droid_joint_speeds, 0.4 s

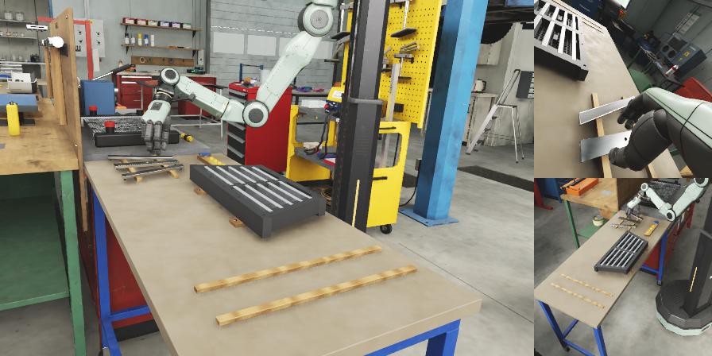R joints -9 25 90 36 -100 -59, 607 212 75, -1 2 -100, 17 98 2, 49, tips 19 22 149, 31 90 151, 8 90 150, -13 49 79. Torso joints 685. Base. Camera 206 1646 398, 1 -96 -28, -100 -3 5

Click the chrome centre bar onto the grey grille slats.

[-0.04, 0.33, -0.60, 0.10, -0.16, -0.70, 0.58, 0.000, 0.000, 0.000, 0.000, 0.000, 0.000, 0.000, 0.000, 0.000, 0.000, 0.000, 0.000, 0.000, 0.000, 0.000, 0.000]
